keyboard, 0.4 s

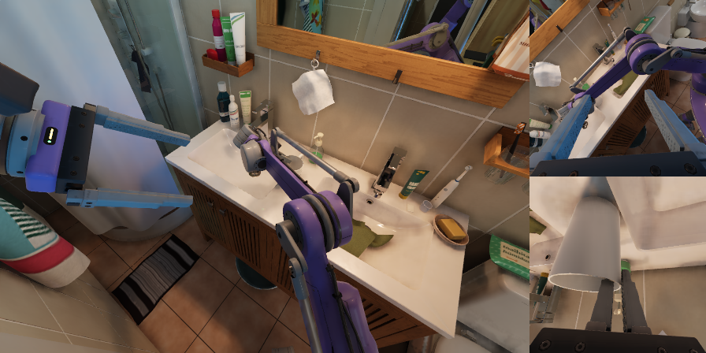R 90 625 651, 61 71 34, -49 0 87, 10. L -112 217 208, 74 59 33, 16 32 -93, 80. Camera 1580, 0 75 67, 100 0 0

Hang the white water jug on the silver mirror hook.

R> s1 x10
